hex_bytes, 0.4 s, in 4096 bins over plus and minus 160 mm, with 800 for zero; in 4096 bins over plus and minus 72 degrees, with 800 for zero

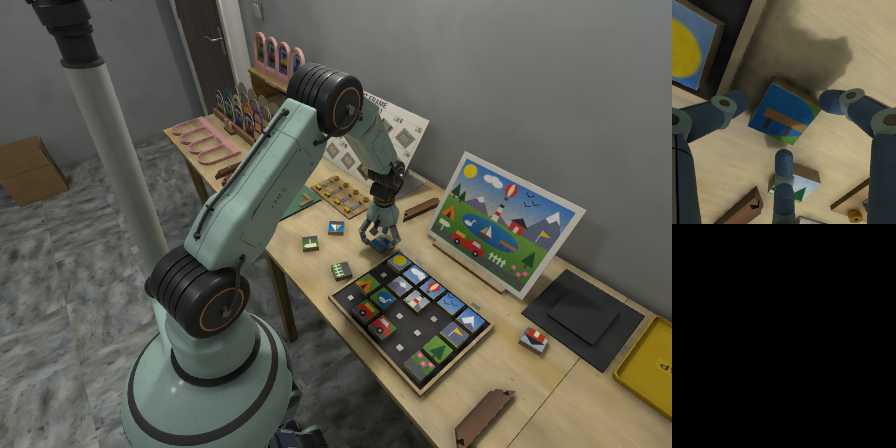R 111 773 747, 0 100 0, -62 0 79, 66, tips 0 -41 146, 35 20 147, -35 20 146. Base. Camera 805, -2 69 73, 100 4 0

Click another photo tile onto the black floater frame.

80380381F8008008008CB8008288007DC7E57FD8217E57FE800800800
